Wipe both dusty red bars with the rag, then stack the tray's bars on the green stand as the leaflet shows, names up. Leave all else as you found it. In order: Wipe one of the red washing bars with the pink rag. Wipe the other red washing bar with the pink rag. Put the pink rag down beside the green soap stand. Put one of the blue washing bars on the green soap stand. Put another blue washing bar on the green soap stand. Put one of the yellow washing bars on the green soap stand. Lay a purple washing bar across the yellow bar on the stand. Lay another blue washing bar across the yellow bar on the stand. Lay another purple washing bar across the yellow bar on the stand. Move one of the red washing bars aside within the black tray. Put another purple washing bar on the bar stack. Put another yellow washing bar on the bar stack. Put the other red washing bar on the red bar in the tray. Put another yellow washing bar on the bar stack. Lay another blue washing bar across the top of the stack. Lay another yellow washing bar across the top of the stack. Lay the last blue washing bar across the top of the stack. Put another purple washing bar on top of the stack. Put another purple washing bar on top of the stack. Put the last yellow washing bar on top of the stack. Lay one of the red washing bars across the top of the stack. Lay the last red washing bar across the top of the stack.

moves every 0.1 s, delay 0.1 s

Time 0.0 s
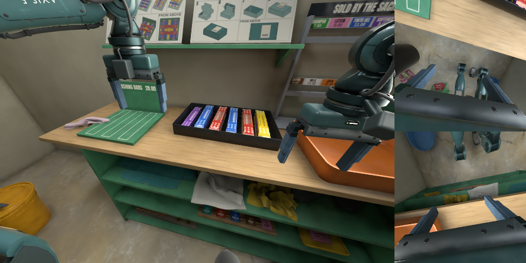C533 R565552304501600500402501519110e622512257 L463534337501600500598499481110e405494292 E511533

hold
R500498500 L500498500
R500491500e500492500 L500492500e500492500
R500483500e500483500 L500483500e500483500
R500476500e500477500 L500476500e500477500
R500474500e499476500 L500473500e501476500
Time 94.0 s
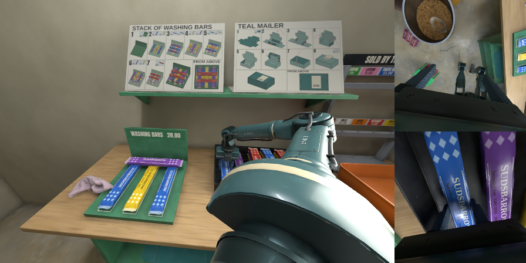C526 R539622390500600500599500487046e582537335 L387537238501600501557499582110e405496167 E445526

R500500500500500500490
R500499500500500500490
R500493500
R500485500
R500470501
R499458500e508498492
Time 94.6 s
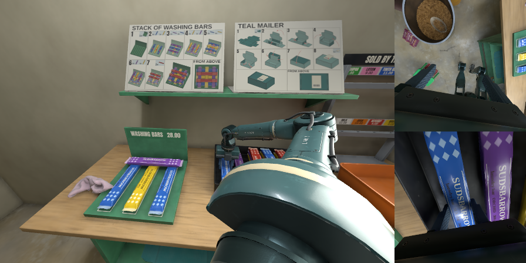C526 R539618389500600500599500487046e584536334 L387537238501600501557499582110e405496167 E445526

R497454498
R492458495500499500500
R481469486500495500500
R470480477500490500500
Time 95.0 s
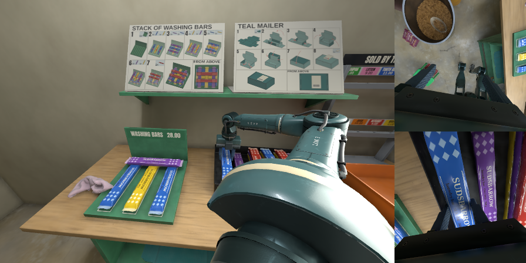C526 R537601388500600500599500488046e586535331 L387537238500600501557499582110e405496167 E445526

R466491473499485500500
R466497473499481500500
R466502474500479500500
R466502474500480500500
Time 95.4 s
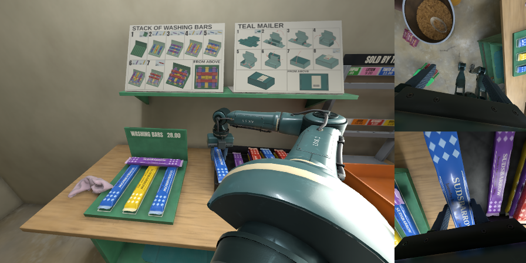C526 R523597377500600500599500511046e584536334 L387537238500600501557499582110e405496167 E445526

R465502474499480501500
R466502475499480501500
R465502477500480500500
R464502478500480500500
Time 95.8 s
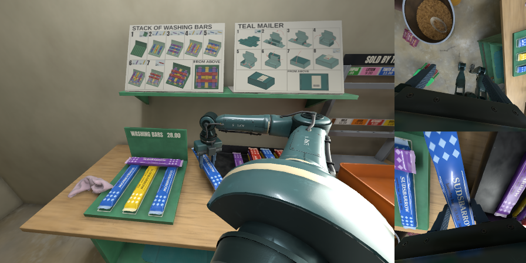C526 R509599367500600500592500539046e577540340 L387537238500600501557499582110e405496167 E445526

R462502481500479500500
R461502484500479500500
R460501487500480501500
R459500491500480501500
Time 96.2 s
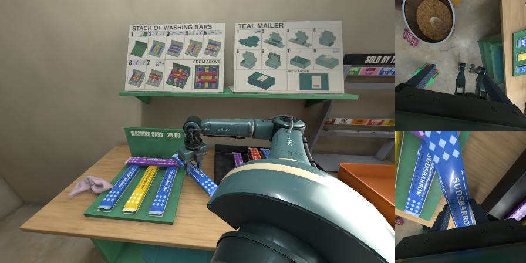C526 R493600360500600500576500565046e565546347 L387537238500600501557499582110e405496167 E445526

R458500495500480500500e460512517
R457500499501480500500
R458499503501480501500
R459500506500480501500
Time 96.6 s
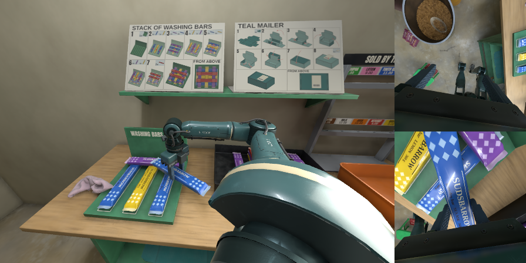C526 R475600358500600500554500584046e549551354 L387536238501600501557499582110e405496167 E445526

R459499509500480500500
R459499511501480500500
R459499512501480501500
R458501513501482501500
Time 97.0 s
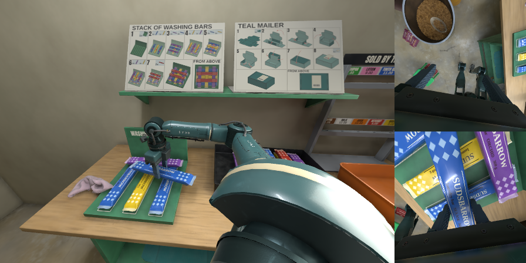C526 R459600362500600500527500596046e531554356 L387536238500600501557499582110e405496167 E445526

R460504512501486500500
R465506510501491500500
R478509507
R490511504
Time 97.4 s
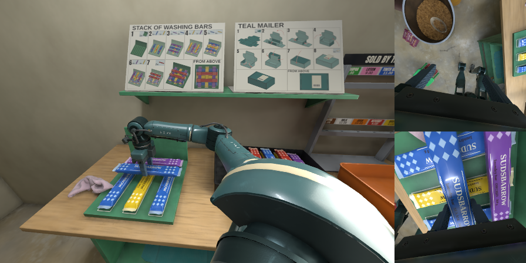C526 R443603366500600500509500600046e516555354 L387537238500600501557499582110e405496167 E445526

R498510501
R499505500
R500501500
hold
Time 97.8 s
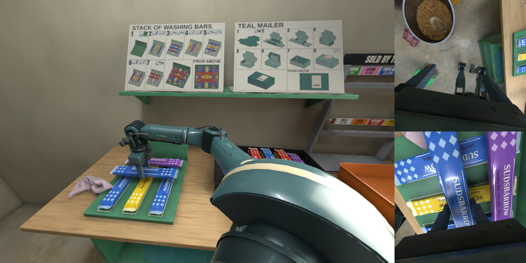C526 R441606367500600500509500600046e516557354 L387536238501600501557499582110e405496167 E445526

hold
hold
R501503500
R501508499500499500500
R502513499
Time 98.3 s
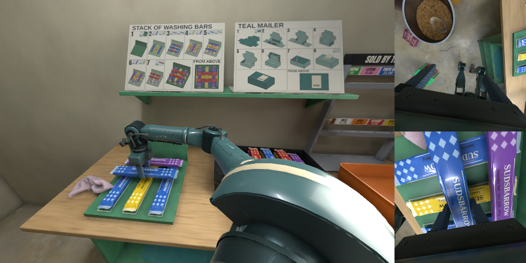C526 R442607367500600500510500600046e516557354 L387536238501600501557499582110e405496167 E445526

R501513500
R500509500
R500505500500500500512
R500502499
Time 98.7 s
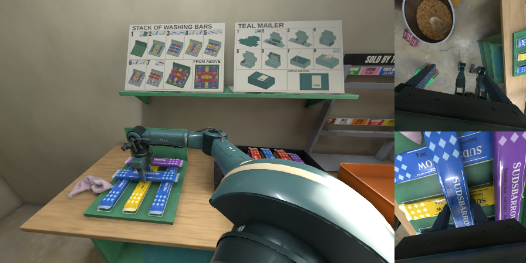C526 R442612367500600500509500600047e516559354 L387536238501600501557499582110e405496167 E445526

hold
R500501500
R500500500
R500494500
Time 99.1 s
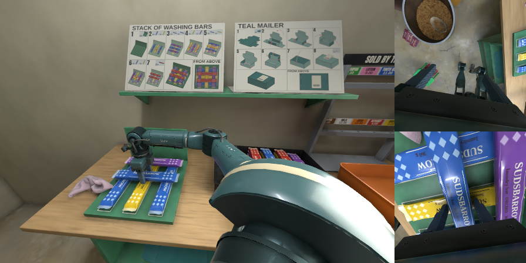C526 R442613367500600500509500600058e516559354 L387537238501600501557499582110e405496167 E445526

R501486500
R508477500
R517472500500502500500
R532477499500506500500
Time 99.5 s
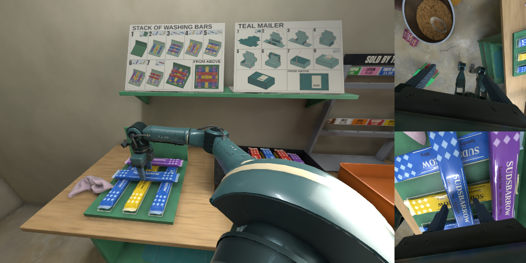C526 R445604367500600500510500600058e520556355 L387537238501600501557499582110e405496167 E445526

R545485498500511500500
R550493498500516500500
R549497498499519500500
R547500498499521499500
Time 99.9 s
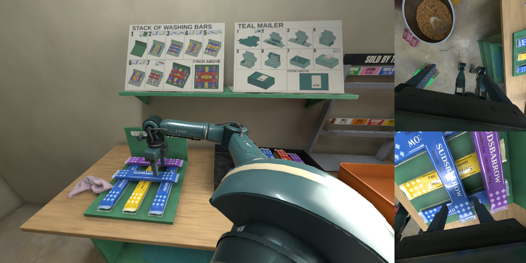C526 R464600366499600501530500595058e539553355 L387536238501600501557499582110e405496167 E445526

R546500499499521499500
R546500501499521500500
R546500503499520500500
R546500504500520500500
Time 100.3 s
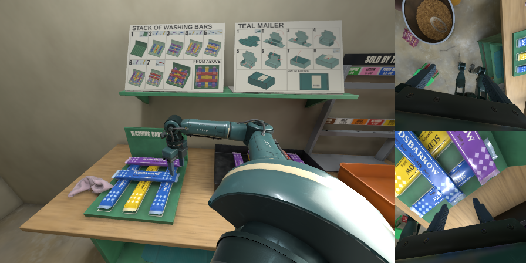C526 R484600367500600500557500582058e558549351 L387536238501600501557499582110e405496167 E445526

R546500505500520499500
R546500506500520500500
R545500508499520500500
R545499510499521500500
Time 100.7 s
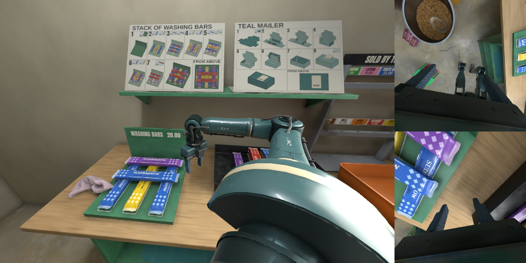C526 R503600369499600500578500562058e574542343 L387536238501600501557499582110e405496167 E445526

R545499511500521499500
R545500513500520499500
R544500514500520500500e521488479
R544500516500520500500e519491480
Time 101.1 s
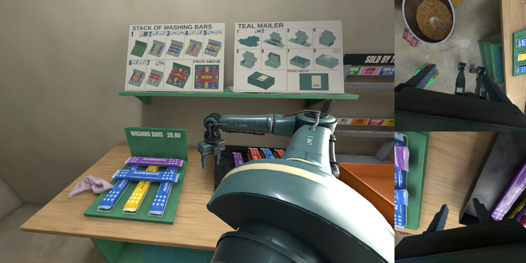C526 R521600374500600500593500537058e584535333 L387536238501600501557499582110e405496167 E445526

R544499516500520500500e517493481
R544499516500520500500
R543500516500520500500
R544501517500520499500
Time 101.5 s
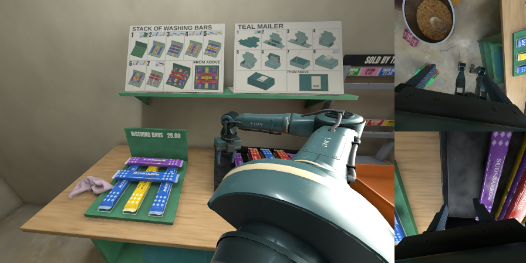C526 R539601381499600500600501508058e590533326 L387537238501600501557499582110e405496167 E445526

R544501517500518499500
R541504515500514499500
R535507513501508500500
R523511508
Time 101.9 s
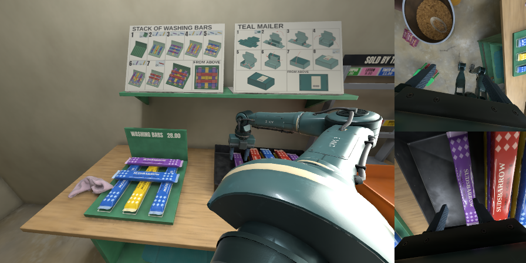C526 R556602387500600500599500488058e592531323 L387537238501600501557499582110e405496167 E445526

R511512504500501500500
R503510501
R501506501
R500503500
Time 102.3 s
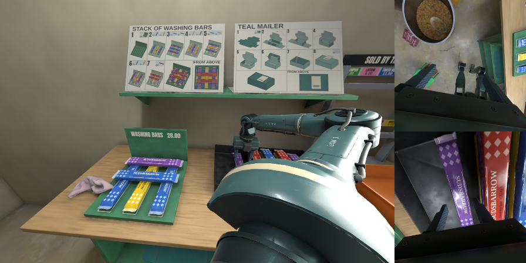C526 R559606388500600500599500487058e592531323 L387537238501600501557499582110e405496167 E445526

R500502500
R499502500
hold
hold
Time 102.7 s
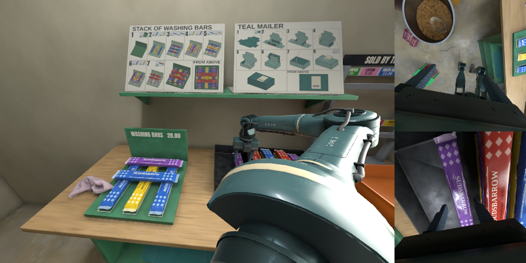C526 R559607388500600500599500487058e592531323 L387537238501600501557499582110e405496167 E445526

hold
R500506499
R500514499
R499525499e498507504
R499532500
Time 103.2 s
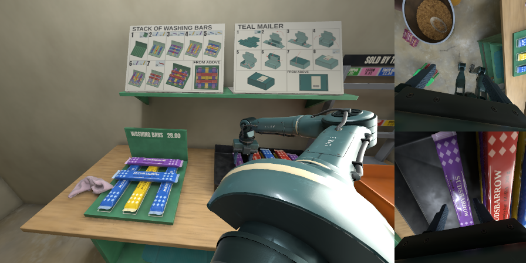C526 R559612388500600500599500487058e591532324 L387537238501600501557499582110e405496167 E445526

R500530500
R500522500
R500511500501500500500
R500504500
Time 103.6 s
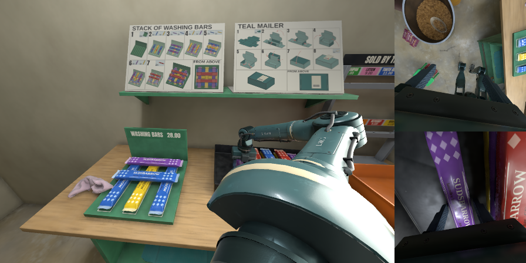C526 R559622388500600500599500487058e590534327 L387537238500600501557499582110e405496167 E445526

hold
hold
R500500499500500500460
R500500499500500500460
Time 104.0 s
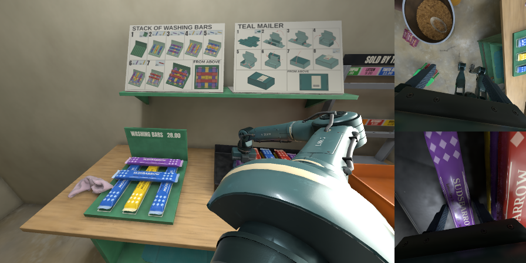C526 R559622388500600500599500487057e590534327 L387537238501600501557499582110e405496167 E445526

R500500500500500500460
R500500501500500500460
R500499501500500500490
R500493500500500500490
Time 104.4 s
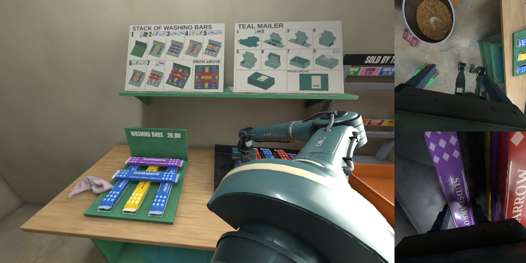C526 R559622388500600500599500487046e590534327 L387537238501600501557499582110e405496167 E445526

R500485500500500500490
R499470500
R499457500
R497453499e507495489
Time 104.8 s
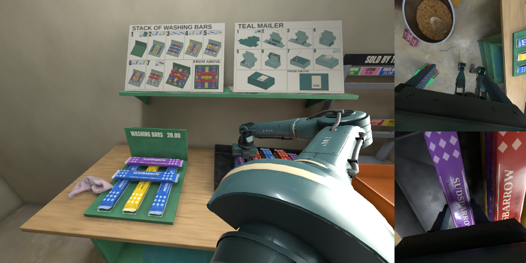C526 R559611387500600500599500487046e592531324 L387537238501600501557499582110e405496167 E445526

R491458497500499500500e505497492
R476468492500495500500e500500500
R463478486500490500500
R456489483500485500500
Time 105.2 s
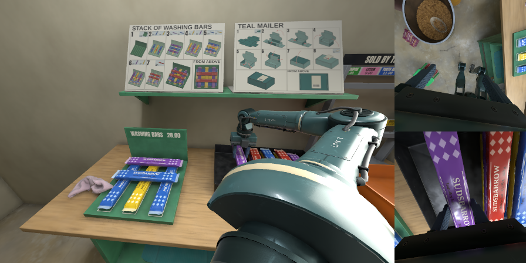C526 R550597384500600500600500494046e592531322 L387537238500600501557499582110e405496167 E445526

R456496483500481500500
R455500483499480500500
R456501482499480500500
R457500483500480500500
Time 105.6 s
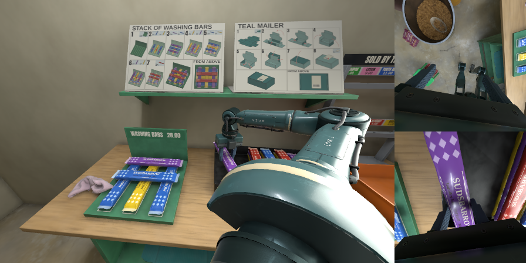C526 R532597377501600500598499521046e588533328 L387537238500600501557499582110e405496167 E445526

R457500483500479500500
R457500483500480501500
R456501483500480501500
R457500483499480500500
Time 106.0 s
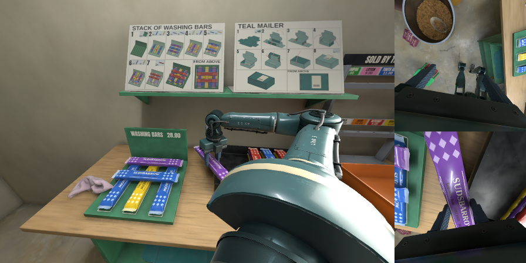C526 R514597370500600501587500549046e581537336 L387537238500600501557499582110e405496167 E445526

R457500483499479500500
R457500483500480501500
R456501482500480501500
R456500483500480500500
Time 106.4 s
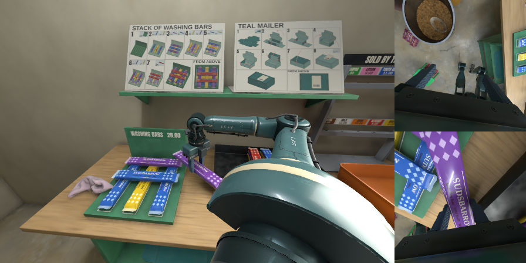C526 R496598363500600500569500572046e569544345 L387537238500600501557499582110e405496167 E445526

R457500483500480500500
R457500484500480501500e461513516
R457500483500480501500e458509514
R457500483501479500500e457510512
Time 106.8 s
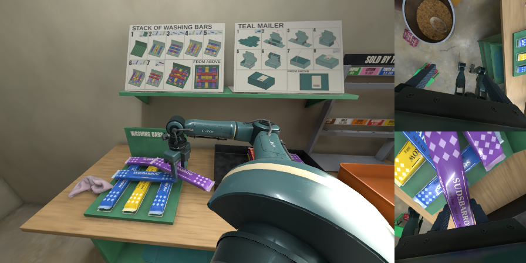C526 R478598357500600500545500589046e553550352 L387537238500600501557499582110e405496167 E445526

R457500483501479500500
R456500483500480500500
R454500482500481501500
R452501481500486501500
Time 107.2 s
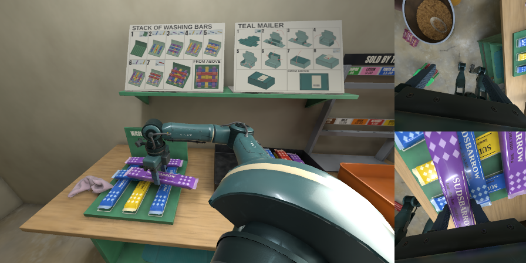C526 R459599349500600500517500599046e534555355 L387537238500600501557499582110e405496167 E445526

R451503481500491501500
R457508483
R466512487
R480514493
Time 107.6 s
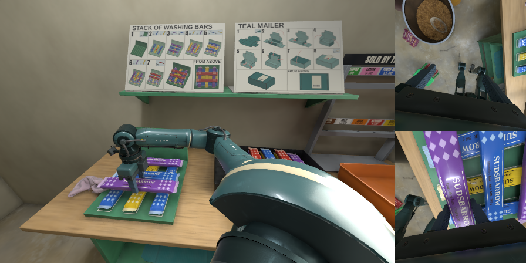C526 R442602343500600500509500600046e516558354 L387537238500600501557499582110e405496167 E445526

R492514497
R499510499
R500505500
hold
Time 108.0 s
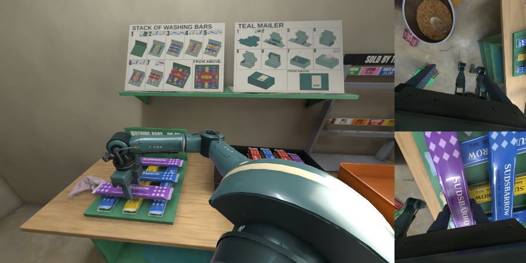C526 R439607342500600500509500600046e514560353 L387537238500600501557499582110e405496167 E445526

hold
hold
R501503499
R502507500500500499500
R502511500
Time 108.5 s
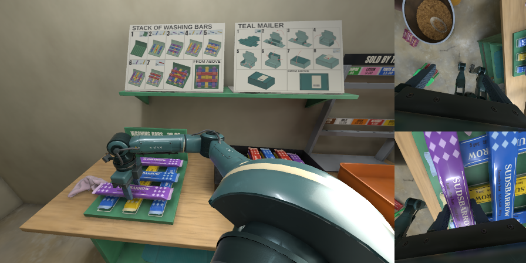C526 R440608342500600500509500600046e514561353 L387537238501600501557499582110e405496167 E445526

R501511500
R500509499500499500500
R500506500500499500512
R500503500
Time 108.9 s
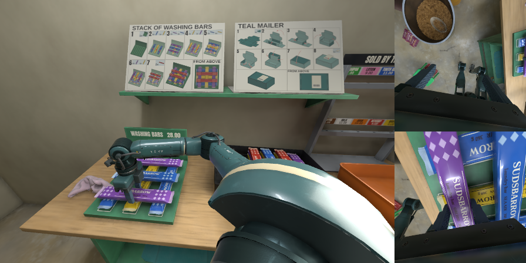C526 R440612342500600500509500600047e514562352 L387537238501600501557499582110e405496167 E445526

hold
hold
R500499500
R500493500
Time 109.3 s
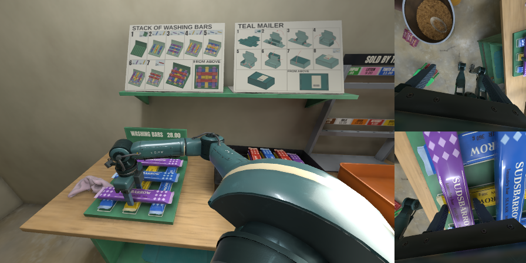C526 R440613342501600500508500600058e514562352 L387537238501600501557499582110e405496167 E445526

R501485500500501500500
R508475501500503500500
R518468502500506500500
R532469504500511500500
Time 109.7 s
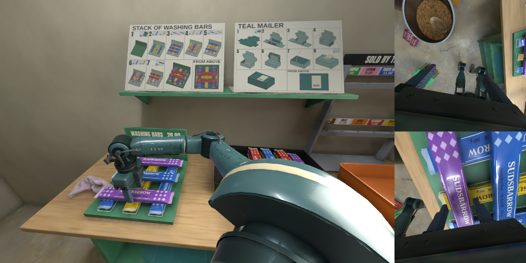C526 R442605342501600500511500599058e517559354 L387537238501600501557499582110e405496167 E445526

R546475506500515500500
R553484510500519500500
R556491513500520499500
R556497515499520499500
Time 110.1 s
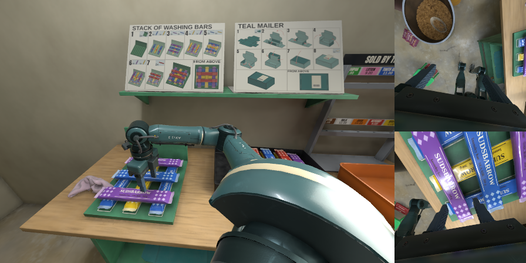C526 R461596345500600501534500594058e537554355 L387537238501600501557499582110e405496167 E445526

R555499516499520500500
R556501517500521500500
R555502518500521499500
R554502518500520499500
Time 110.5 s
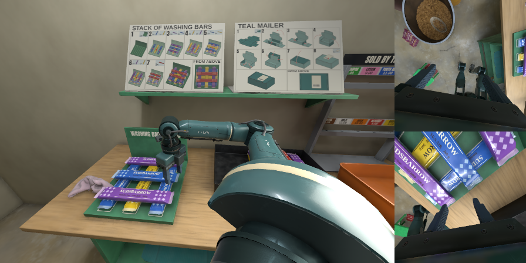C526 R484596352500600500560500580058e562547349 L387537238501600501557499582110e405496167 E445526

R554502518500520500500
R555501518500520500500
R555500519500520499500
R555499519500520499500e535482467
